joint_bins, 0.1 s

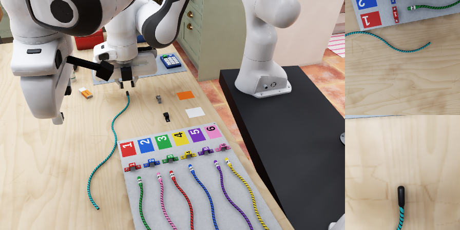R joints 12 13 5 134 -2 33 -79, 556 -212 56, 0 0 -100, -99 -12 0, 26. L joints 14 17 8 97 -3 66 23, 661 130 243, 0 0 -100, 0 100 0, 80. Camera 496 619 592, -8 -77 -63, -99 11 0

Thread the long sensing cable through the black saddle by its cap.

129 131 128 126 126 129 128 83 128 128 128 128 128 128 128 255
